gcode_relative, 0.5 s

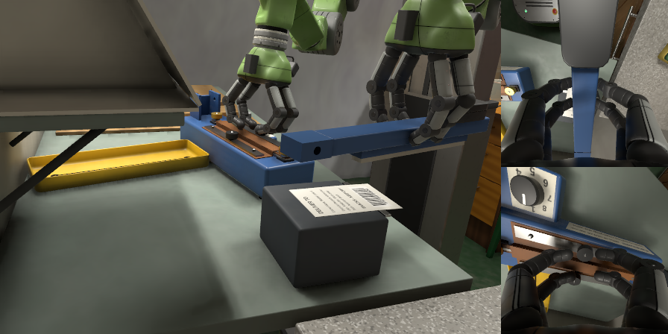R 510 88 74, 16 5 -99, -32 95 0, 28, tips 19 -22 131, 18 22 130, -18 21 130, -18 -21 130. L 483 396 160, 0 0 -100, 1 100 0, 29, tips 18 22 146, 18 -23 146, -18 -23 146, -18 22 146. Base. Camera 926 731 292, -50 -79 -35, -85 52 5

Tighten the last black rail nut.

T1 G91 G1 X-15.3 Y11.0 Z0.1 A-0.2 B0.3 C64.1 S28.2
T2 G91 G1 X0.0 Y0.0 Z0.0 A0.0 B0.0 C0.0 S14.2
